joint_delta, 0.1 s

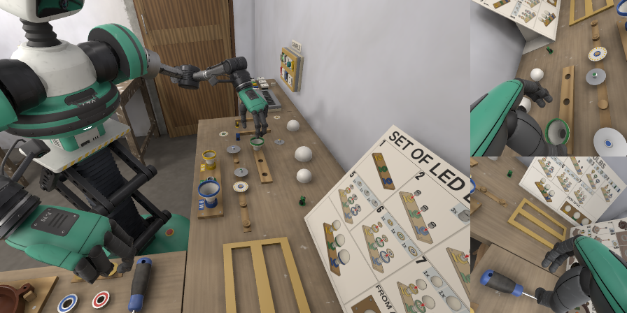R joints 32 43 -1 115 57 -92 -3, 506 -276 955, 1 0 -100, 89 45 1, 32, tips 15 23 124, 24 71 125, 6 70 125, -10 40 66, -22 39 59. L joints 25 58 -9 113 66 -73 -2, 505 294 902, 0 -1 -100, -88 47 0, 69, tips 15 -5 124, 24 -89 125, 6 -88 125, -10 -40 66, -22 -39 60. Torso joints 225. Base. Camera 797 -351 1297, -40 71 -58, 89 46 -6

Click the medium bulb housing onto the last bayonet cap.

R500500500500500500500501t500500500i500500499m500500500l500500500 L492496497479463517530501t500500500i500500500m500500500r500500500l501500499
